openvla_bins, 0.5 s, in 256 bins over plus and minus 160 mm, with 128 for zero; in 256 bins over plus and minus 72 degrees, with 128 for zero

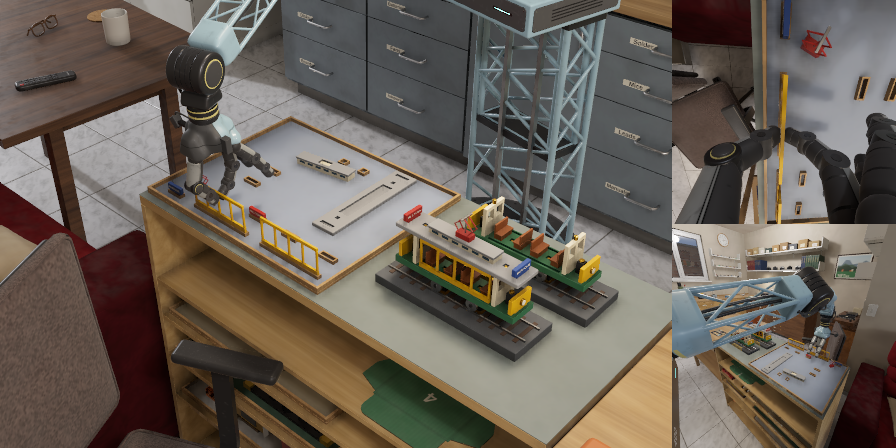R -238 -65 1886, 7 79 61, 69 -48 54, 0, tips 0 -14 175, 30 111 168, 0 7 177, -30 111 167. Camera 1957, -2 -82 -57

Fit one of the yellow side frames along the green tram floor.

144 76 83 128 128 128 0 128 128 128 128 121 132 128 128 128 128 119 133
